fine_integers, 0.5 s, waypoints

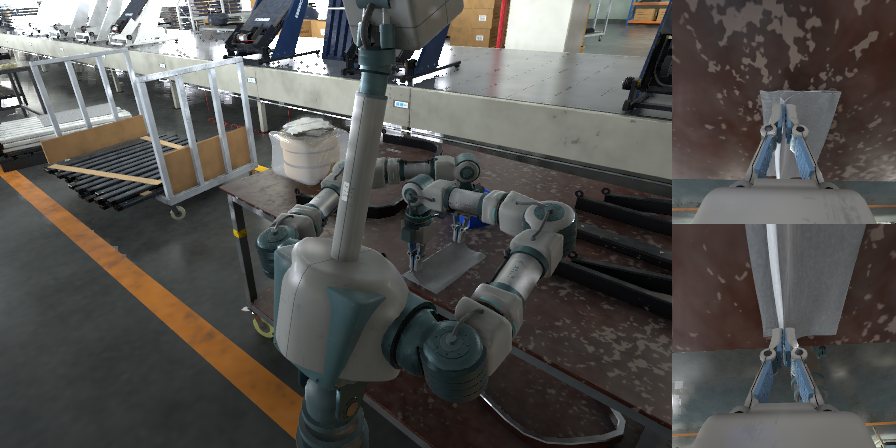R 415 100 845, 0 -1 -100, 0 -100 1, 2. L 616 98 844, 0 0 -100, 0 -100 0, 2. Base. Camera -382 -488 1522, 58 66 -49, 73 -68 -5
41526,10038,84481,31319,-68,63,204,61551,9762,84351,31385,-1,33,230,0,0,0

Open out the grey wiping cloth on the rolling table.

41586,8804,85608,31342,-219,11,134,61697,8408,85460,31394,-168,1,384,22,14,3
